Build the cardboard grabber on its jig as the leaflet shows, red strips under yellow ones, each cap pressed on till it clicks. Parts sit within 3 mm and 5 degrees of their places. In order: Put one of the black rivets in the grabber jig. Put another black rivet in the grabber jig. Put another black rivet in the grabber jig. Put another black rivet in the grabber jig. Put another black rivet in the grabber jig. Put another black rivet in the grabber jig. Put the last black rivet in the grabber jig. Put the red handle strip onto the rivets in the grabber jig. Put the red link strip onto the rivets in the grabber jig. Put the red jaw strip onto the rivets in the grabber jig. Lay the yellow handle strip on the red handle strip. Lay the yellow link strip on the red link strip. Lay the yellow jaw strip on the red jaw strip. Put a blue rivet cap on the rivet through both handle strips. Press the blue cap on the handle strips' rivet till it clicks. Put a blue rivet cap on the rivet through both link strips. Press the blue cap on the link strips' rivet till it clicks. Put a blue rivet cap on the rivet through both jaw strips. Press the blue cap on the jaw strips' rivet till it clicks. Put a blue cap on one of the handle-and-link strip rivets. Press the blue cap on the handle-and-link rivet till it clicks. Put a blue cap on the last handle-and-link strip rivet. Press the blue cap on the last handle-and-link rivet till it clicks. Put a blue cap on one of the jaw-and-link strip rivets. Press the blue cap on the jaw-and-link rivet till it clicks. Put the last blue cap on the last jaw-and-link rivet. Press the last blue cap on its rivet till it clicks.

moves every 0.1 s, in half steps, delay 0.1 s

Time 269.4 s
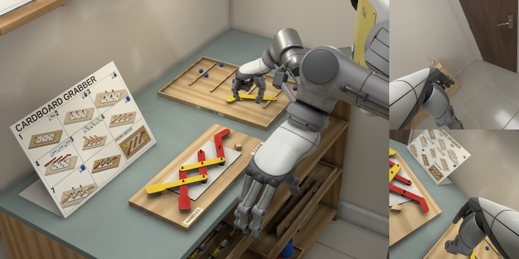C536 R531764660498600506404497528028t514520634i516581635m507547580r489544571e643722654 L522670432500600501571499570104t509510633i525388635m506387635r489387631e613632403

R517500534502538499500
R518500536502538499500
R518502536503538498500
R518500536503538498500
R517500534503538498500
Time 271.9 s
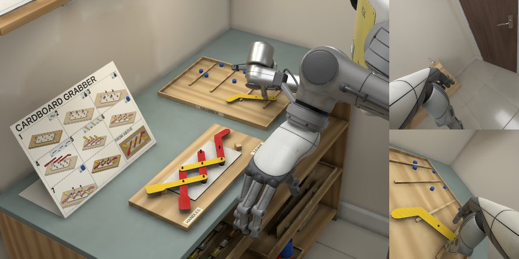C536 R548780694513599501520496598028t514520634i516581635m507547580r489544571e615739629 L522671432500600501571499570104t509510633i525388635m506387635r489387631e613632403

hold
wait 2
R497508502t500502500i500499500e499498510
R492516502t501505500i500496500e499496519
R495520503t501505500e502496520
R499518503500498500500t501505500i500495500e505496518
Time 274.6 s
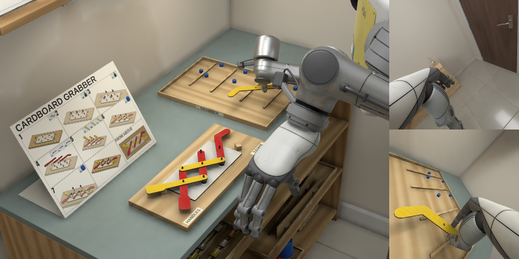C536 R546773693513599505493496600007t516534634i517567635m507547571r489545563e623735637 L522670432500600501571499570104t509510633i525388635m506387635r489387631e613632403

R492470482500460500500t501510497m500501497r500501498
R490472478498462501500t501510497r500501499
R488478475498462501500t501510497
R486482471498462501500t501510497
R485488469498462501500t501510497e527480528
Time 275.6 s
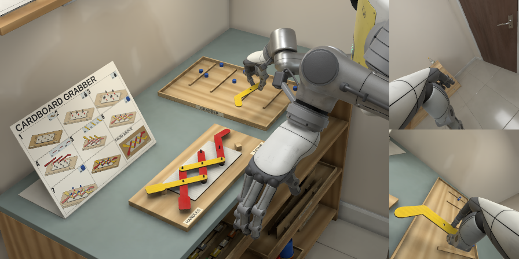C536 R538765679507599512431496572008t516534633i517567635m507548568r489546560e639726650 L522670432500600501571499570104t509510633i525388635m506387635r489387631e613632403

R483500469498460501500t501510498
R483500469498460501500t501510498
R483500469498462501500t501511497
R484498468498462501500
R484498468498462501500e500470546
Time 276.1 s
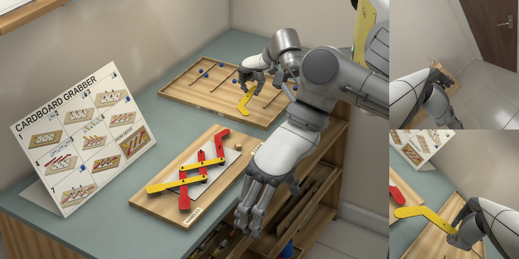C536 R533765670503599514411496545008t516534634i517567635m507548568r489546560e642721657 L522670432500600501571499570104t509510633i525388635m506387635r489387631e613632403

R483500469498462501500
R484500470498462501500
R483500469497460499500
R483500469499462498500
R483500469500462500500
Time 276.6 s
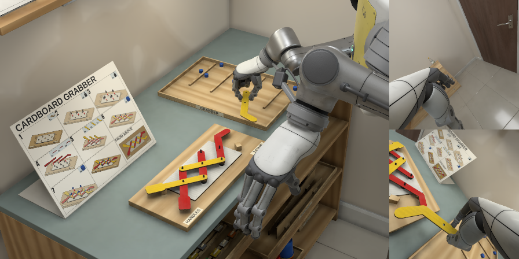C536 R528765662499599513401497512008t516534634i517567635m507548568r489546560e640714669 L522670432500600501571499570104t509510633i525388635m506387635r489387631e613632403

R483498469498462501500
R483498469498462501500
R483498469498460501500
R484500470498460501500
R484500470497462499500
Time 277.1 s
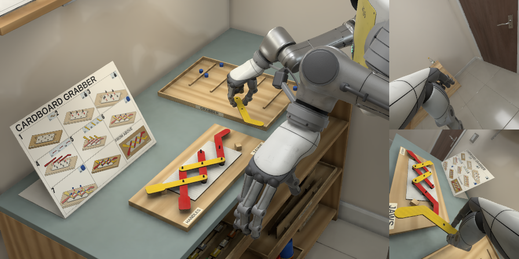C536 R523765653494599513403497477008t516534634i517567635m507548568r489546560e633706680 L522670432500600501571499570104t509510633i525388635m506387635r489387631e613632403

R483498469497462499500
R483498469500462500500
R483498469500462500500
R483498469498462501500
R482498471497460499500
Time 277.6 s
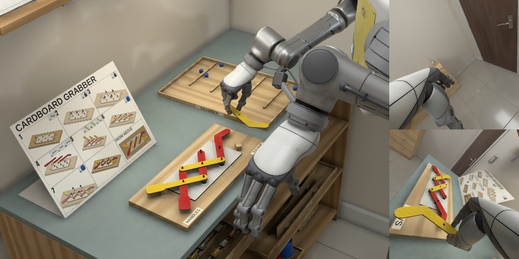C536 R518765645490599510416497446008t516534634i517567635m507548568r489546560e621697691 L522670432500600500571499570104t509510633i525388635m506387635r489387631e613632403

R482498471499460498500
R484498470500462500500
R483498469498462501500
R483498469498462501500
R483498469499460498500
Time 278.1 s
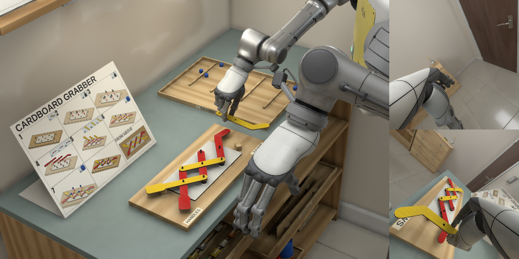C536 R513765637487599506437497423008t516534634i517567635m507548568r489546560e605688698 L522670433500600500571499570104t509510633i525388635m506387635r489387631e613632403

R483498469499460498500
R481496469499462498500
R483498469500462500500
R483498469500462500500
R483498469500462500500
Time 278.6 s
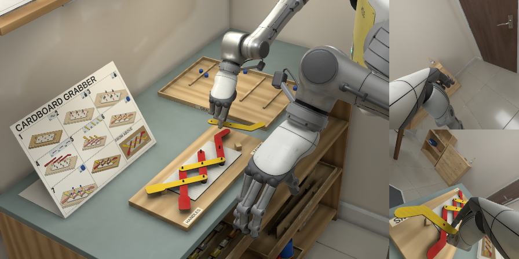C536 R508765628486599501470497405008t516534634i517567635m507548568r489546560e585680700 L522671433500600500571500570104t509510633i525388635m506387635r489387631e613632403

R483500469499462498500
R484502468499460498500
R483506469500460500500
R484510470500460500500
R485516474500462500500
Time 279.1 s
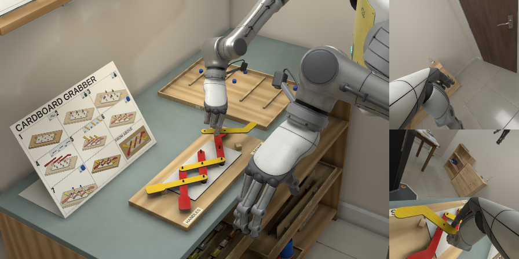C536 R503766620486599497504497400008t516534634i517567635m507548568r489546560e569679696 L522671432500600500571500570104t509510633i525388635m506387635r489387631e613632403

R487520477500462500500
R490526483502470499500
R493532488502484499500
R499528494
R502512499500500500500
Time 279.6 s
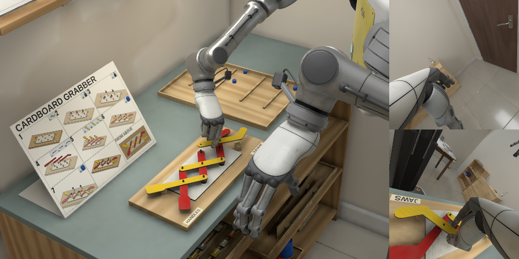C536 R500773614488599494528498404008t516534634i517567635m507548568r489546560e558684689 L522671432500600501571499570104t509510633i525388635m506387635r489387631e613632404

hold
hold
hold
hold
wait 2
R501504502499500498500
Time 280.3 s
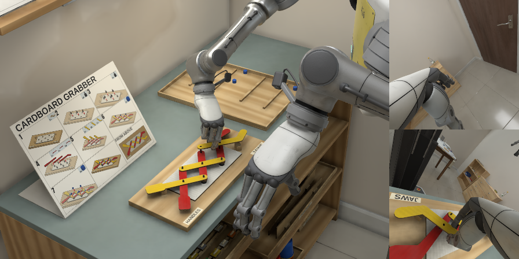C536 R500774614488599494528498404008t516534634i517567635m507548568r489546560e558685688 L522671432500600501571499570104t509510633i525388635m506387635r489387631e613632404

R498506501499500494500
R498508501
R498506501
R503510501e493500495
R503510501
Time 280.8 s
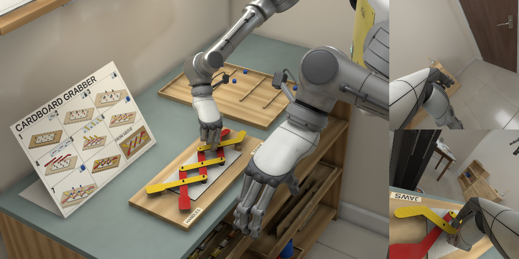C536 R499776614491599493528496404008t516534634i517567635m507548568r489546560e556686686 L522671432500600501571499570104t509510633i525388635m506387635r489387631e613632404

R503512501
R503512501
hold
hold
hold
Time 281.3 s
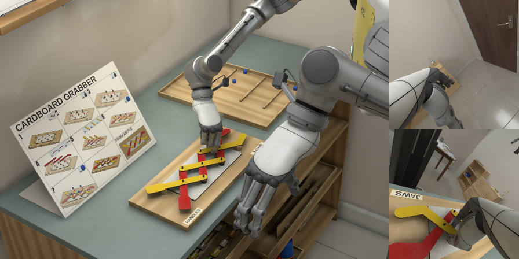C536 R499778614491599493528496404008t516534634i517567635m507548568r489546560e556687686 L522671432500600501571499570104t509510633i525388635m506387635r489387631e613632404

Rt501508498i501493498
Rt500503499i500497499
Rt500499500i500501500
hold
R503498501t500499500i500501500
R503496501t500499500
R503490501t499497500i500503500
R501482502t499493500i500507500m500499503r500499503
R501468502t499492500i500508500m500498506r500498506
R503456505i500506500m500499509r500497507
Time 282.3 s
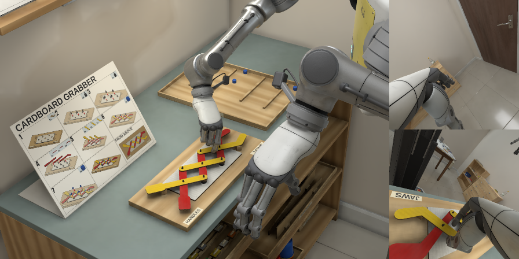C536 R499776615491599494528496404017t515528634i517573635m507548569r489546562e556686686 L522671432500600501571499570104t509510633i525388635m506387635r489387631e613632404

R508446527500506500500i499503500m500499508r500498507
R514448554502512499500m500501506
R520464585501522497500t500499500r500500503
R522482602500530496500i500501500m500501502
R524494613501534497500r500500501e563458540
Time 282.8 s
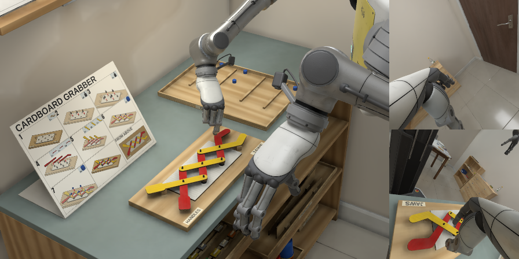C536 R502765627491599495517497402023t514523634i516578635m507547579r489543570e563677694 L522671432500600501571499570104t509510633i525388635m506387635r489387631e614632404

R524498613501534497500e558456534
R524500613501532497500
R524500613501532497500
R525500614501534497500
R525498614501534497500
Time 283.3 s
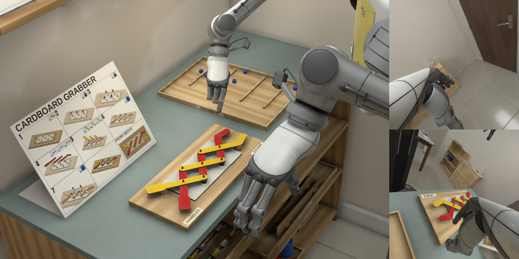C536 R508765656493600498487497401024t514523634i516579635m507547580r489543571e579666703 L522670433500600501571499570104t509510633i525388635m506387635r489387631e613632404

R524500613501534497500
R524500613502534495500e531474510
R523500611500534496500e527476508
R521498612501532497500
R522498614501532497500
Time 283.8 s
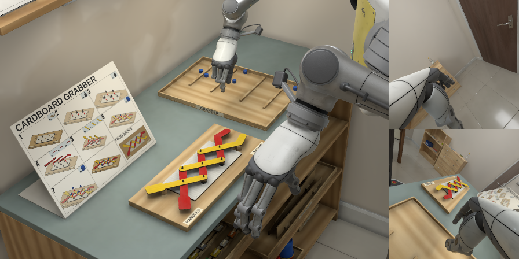C536 R514765686496600500458498409024t514523634i516579635m507547580r489543571e589660706 L522670433500600501571499570104t509510633i525388635m506387635r489387631e613632404

R524500613501534497500
R524500613501534497500
R522502609501534497500e509508500
R519518601501532497500e494522497
R516536587501530497500
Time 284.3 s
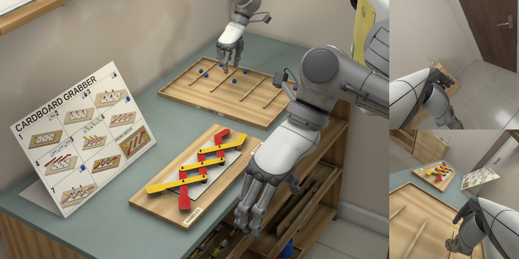C536 R520765715498600500433499426024t514523634i516579635m507547580r489543571e595660707 L522670433500600501571500570104t509510633i525388635m506387635r489387631e613632404

R512552562499526498500
R509560536499522498500
R505554513502512499500
R502540503
R502522499
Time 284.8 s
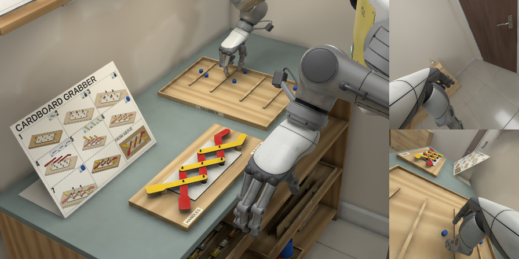C536 R522779727500600499421499439024t514523634i516579635m507547580r489543571e591672704 L522670433500600500571500570104t509510633i525388635m506387635r489387631e613632403

hold
R501498497
R501496497500502500500
hold
R502498499500500500500
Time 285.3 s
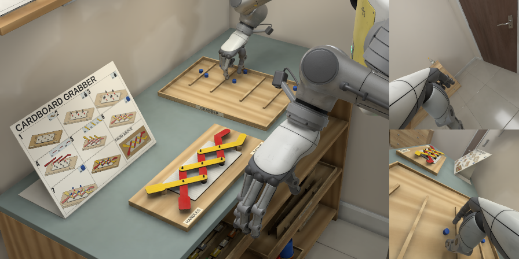C536 R522781727500600500420500440024t514523634i516579635m507547580r489543571e590675703 L522670433500600500571500570104t509510633i525388635m506387635r489387631e613632403

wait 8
R503498496
hold
hold
hold
R502506495t500503500i500497500
R503516489t501504500i500496500
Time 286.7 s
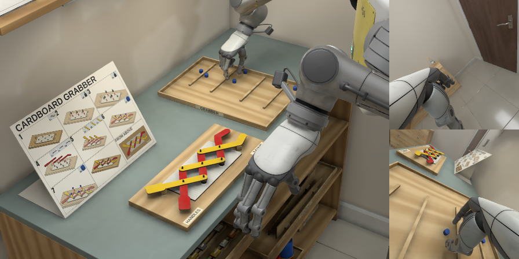C536 R522781727500600500420500440024t514523634i516579635m507547580r489543571e591675703 L522670433500600500571500570104t509510633i525388635m506387635r489387631e613632403

R503520489t501504500i500496500
R502516495t501504500i500495500
R501510497i500495500
R501506497t501503500
Rt501503500i500495500
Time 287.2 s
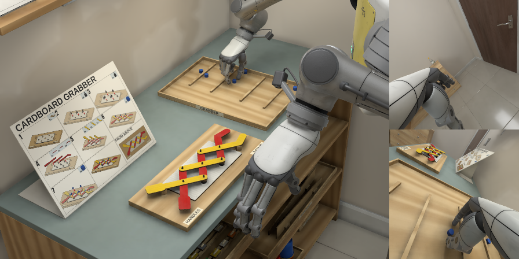C536 R522785725500600500420500440016t515528634i516573635m507547580r489543571e590678702 L522670433500600500571500570104t509510633i525388635m506387635r489387631e613632403

Rt500503500i500495500
Rt500503500i500495500
R503500501t500503500i500495500
Rt501503500i501494500
Rt501503501i501494500
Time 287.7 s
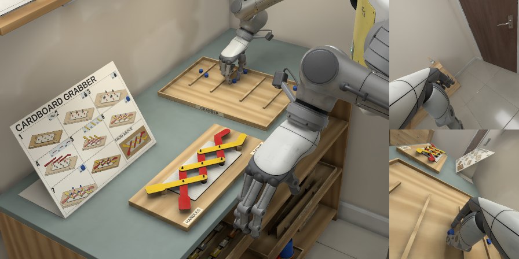C536 R522785725500600500420500440009t516532634i516568636m507547580r489543571e590678701 L522670433500600500571499570104t509510633i525388635m506387635r489387631e613632403

Rt501503501i501493500
Rt501504500i501493499
Rt500502499i500496499
R503500501t501506498i501493497m500500499r500500499
Rt501510497i502490496m500500496r500500497
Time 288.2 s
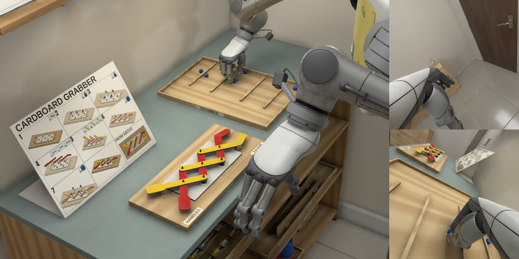C536 R522785725500600500420500440004t516535635i517563636m507547580r489543571e590678701 L522670433500600501571499570104t509510633i525388635m506387635r489387631e613632403

Rt501510497
Rt501510497r500500497
Rt501509498m500500497r500500497
Rt501509498m500500497r500500497
hold
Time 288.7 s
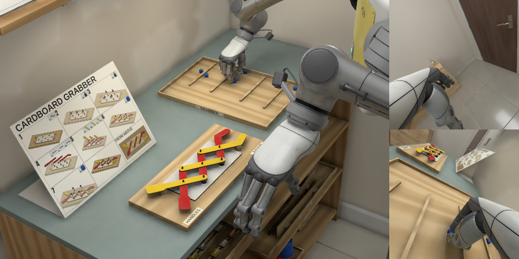C536 R522785725500600500420500440003t516536634i518562635m507548576r489543567e590678701 L522670433500600500571500570104t509510633i525388635m506387635r489387631e613632403

Rt501510497m500500497r500501497
R502494499t501509498i501492498m500500497r500501497
R502478499t501508498i501493498m500500497
R503458496t501507498m500501497r500501498e511460517
R500434491500494500500t501506498i501493498m500500499r500502499e513440520
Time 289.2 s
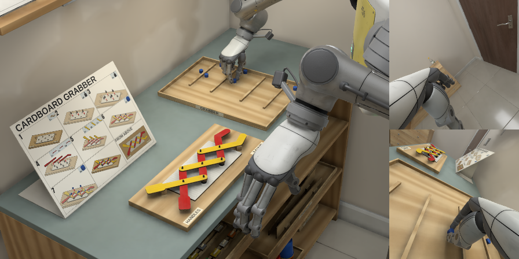C536 R522784725500600500420500440003t516536634i518562636m507548571r489544563e590677702 L522670433500600500571500570104t509510633i525388635m506387635r489387631e613632403

R498418480500486500500i500494498r500501500e516430521
R490420453500482500500m500499502r500500501e512430518
R482436426498480501500t501506499r500499502e507440512
R474462404498480501500
R472484396498480501500t501505499m500500501
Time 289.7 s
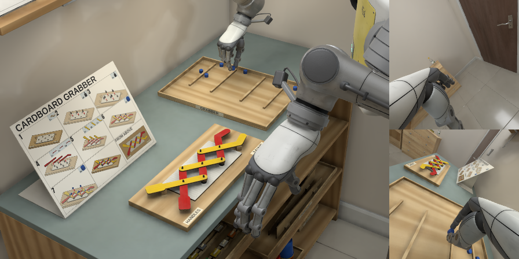C536 R520767717500600500428500431003t516535634i517562636m507547571r489545563e594660707 L522670433500600500571500570104t509510633i525388635m506387635r489387631e613632403

R472496392499480498500
R472498392500480500500i501495499m500500501r500500501
R471498390498480501500e469502497
R471498390498480501500
R470496393500478500500
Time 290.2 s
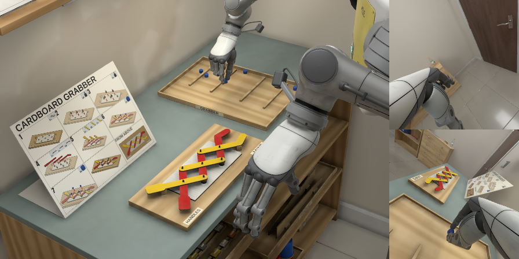C536 R512765689500600500441500419003t516535634i517563636m507547572r489545564e590658707 L522670433500600500571500570104t509510633i525388635m506387635r489387631e613632403

R471498390500478500500
R472498392498480501500
R472498392498480501500e453524485
R470498393498480501500e446524482
R470498393500480500500e443524479
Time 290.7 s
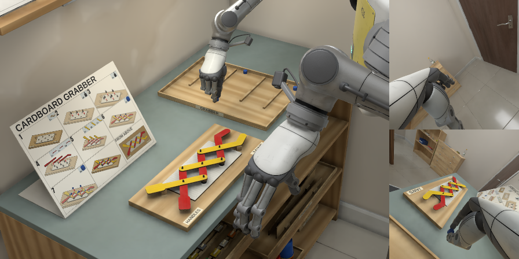C536 R504765662500600500457500410003t516535634i517563636m507547572r489545564e579662704 L522670433500600500571500570104t509510633i525388635m506387635r489387631e613632403

R472498392500480500500
R472498392501480502500
R472498392498480501500
R470498393498480501500
R471498395500480500500
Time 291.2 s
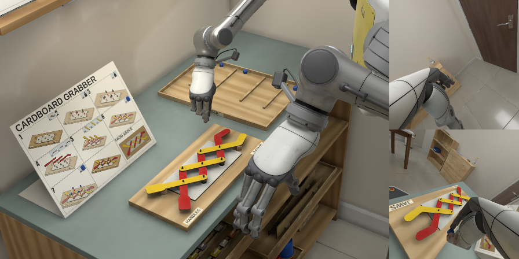C536 R496765634500600500474500403003t516535634i517563636m507547572r489545564e564670697 L522670433500600500571499570104t509510633i525388635m506387635r489387631e613632404

R473498394501480502500e429530450
R472498392499480503500
R470498393498480501500
R471498395500480500500
R472498396500480500500
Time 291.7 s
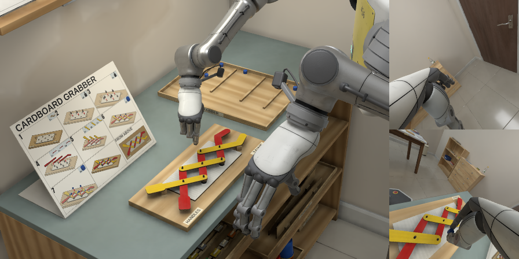C536 R487765606500600500492500400003t516535634i517563636m507547572r489545564e547679684 L522671432500600500571499570104t509510633i525388635m506387635r489387631e613632404

R474502400498480501500
R475506409499482503500e442520425
R480518427501486502500e452518430
R487528443500488500500e466522439
R493534467e483524457
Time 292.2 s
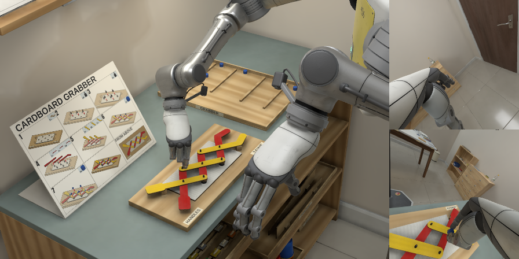C536 R480767581500600500509500400003t516535634i517563636m507547572r489545564e531685666 L522671432500600501571499570104t509510633i525388635m506387635r489387631e614632404

R497530486
R501520497499500503500
hold
hold
hold
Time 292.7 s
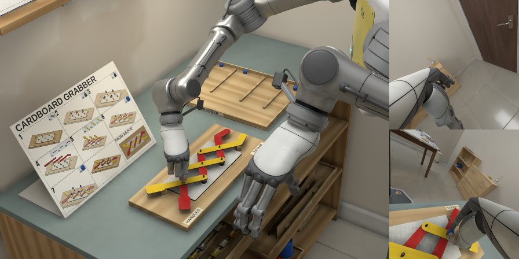C536 R479773576500600500512500401003t516535634i517563636m507547572r489545564e529689659 L522671432500600501571499570104t509510633i525388635m506387635r489387631e614632404

hold
hold
R502498503
R503498505
hold
hold
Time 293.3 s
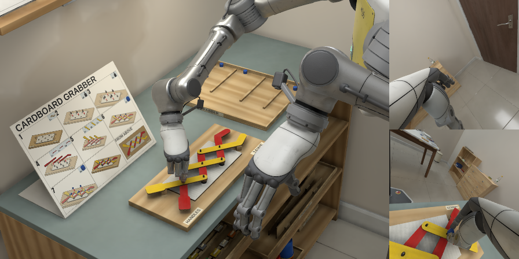C536 R479773577500600500512500401003t516535634i517563636m507547572r489545564e529689660 L522671432500600501571499570104t509510633i525388635m506387635r489387631e614632404

hold
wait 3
R504498503496500500500
R504498503492500498500
R502502503
R503504501
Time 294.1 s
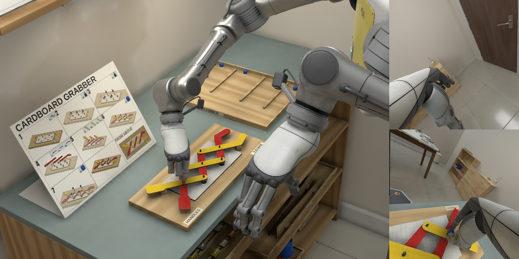C536 R479773577500600497512497401003t516535634i517563636m507547572r489545564e530689660 L522671432500600501571499570104t509510633i525388635m506387635r489387631e614632404

R503508501
R503508501
hold
hold
hold
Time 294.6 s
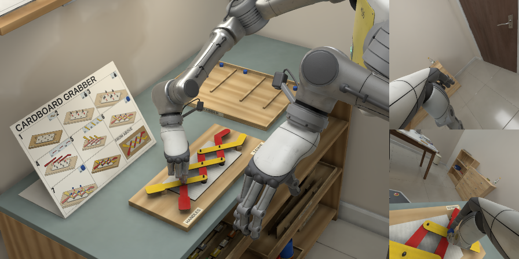C536 R479775576501600496512496401003t516535634i517563636m507547572r489545564e530691659 L522671432500600501571499570104t509510633i525388635m506387635r489387631e614632404

R502498503t501503499i500497499
Rt500499500i500499500
Ri500501500
Rt500499500i500501500
Rt500499500i500501500
R504496503t500499500i500502500
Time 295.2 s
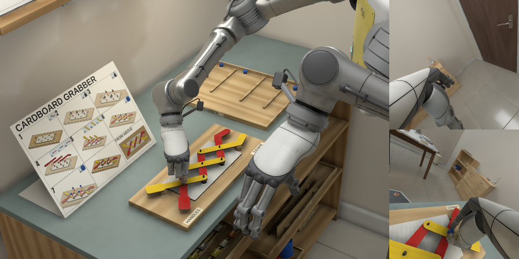C536 R479775577501600496512496401006t516534634i517564636m507547572r489545564e530691659 L522671432500600501571499570104t509510633i525388635m506387635r489387631e614632404

R504492503503500501500t499496500i499505500
R503488501506500503500t499495500i499508499m500500502r500499503
R502486492505500502500t499497500i499506499m500501504r500499505
R502486483r500499505
R501488477t500501500m499501503r500500504
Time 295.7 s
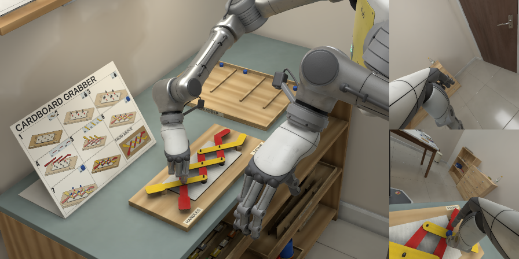C536 R479773576500600499512499401014t515529635i516571635m507548575r489544568e529689660 L522671432500600501571499570104t509510633i525388635m506387635r489387631e614632404

R501494477m499500502
R503502485i500499500m499500502
R503506494m500500502
R503510501m500500502
R501516502
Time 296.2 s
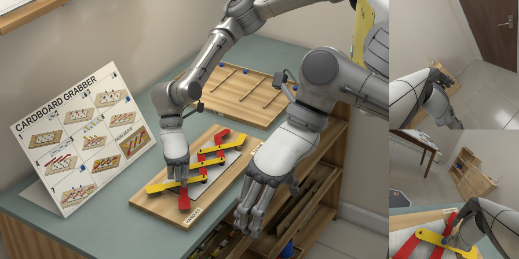C536 R479773571500600499512499401013t515530635i516571635m507548578r489544571e528690657 L522671432500600501571499570104t509510633i525388635m506387635r489387631e614632404

R504522503m500499501
R504526503500500500500t500501500m500499501
R504526503
hold
hold
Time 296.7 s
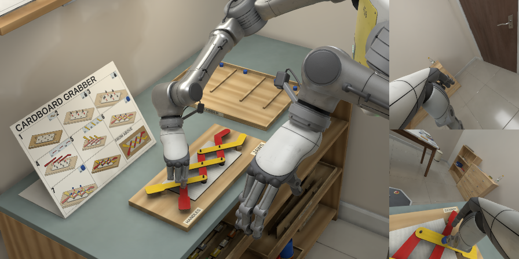C536 R479773571499600501512501401012t515531634i516571635m507547580r489544571e527690656 L523670432500600501571500570104t509510633i525388635m506387635r489387631e613632403

hold
hold
hold
Rt500499501
hold
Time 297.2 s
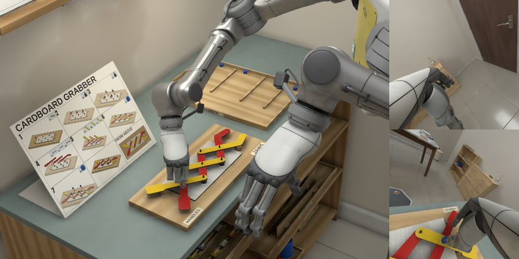C536 R479773572499600502512502401012t515531634i516571635m507547580r489544571e527690655 L522671432500600501571499570104t509510633i525388635m506387635r489387631e613632403

hold
hold
hold
hold
R509514504t499495502i500503500
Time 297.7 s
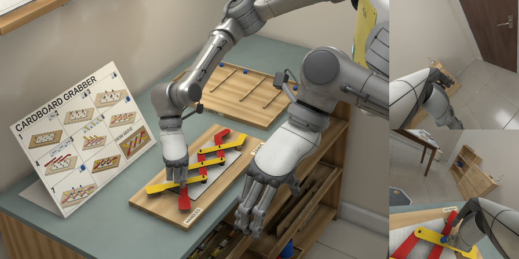C536 R478773571499600501512502401011t516532634i516571635m507547580r489544571e527690655 L522671432500600501571499570104t509510633i525388635m506387635r489387631e613632403

R509504504t499491502i500506500
R506492503t498487501i500508500
R508480510t498487500e502486515
R517462527497508499500t499493499
R530452550498516501500t500501499
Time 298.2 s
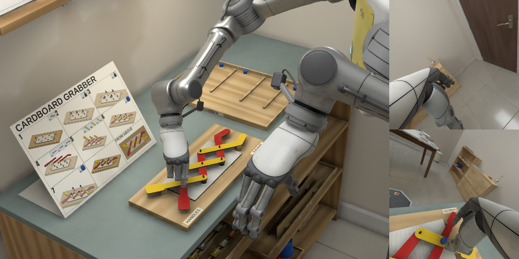C536 R479771572500600500512500401027t513519635i517578635m507547580r489544571e527689657 L521671432500600501571499570104t509510633i525388635m506387635r489387631e613632403

R543464574498526501500
R549482589499534498500t501504500
R551496595499538498500
R552500597500540500500t500501500
R552500594500540500500
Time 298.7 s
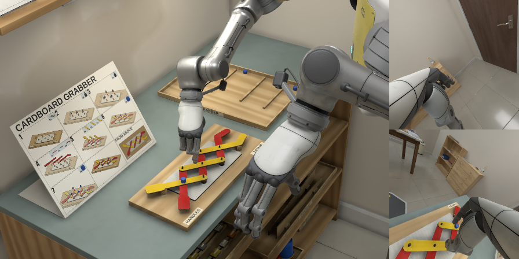C536 R490764592500600500485500401024t514523634i517579635m507547580r489544571e542684678 L522670432500600501571499570104t509510633i525388635m506387635r489387631e614632404

R553500596500540500500
R552502597500540500500
R553502599500540500500
R552502597500538500500
R552502597500538500500
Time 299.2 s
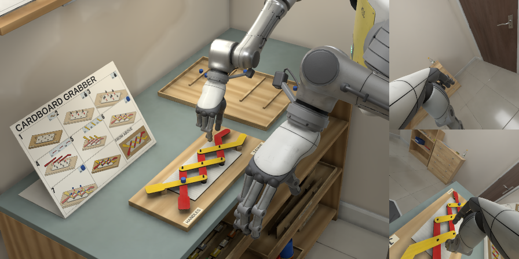C536 R503764617500600500451500413024t514523634i517579635m507547580r489544571e570681695 L522670432500600501571499570104t509510633i525388635m506387635r489387631e614632404

R551502595500540500500
R553502596500540500500
R553502596500540500500
R552502597502540499500
R552502597503540501500
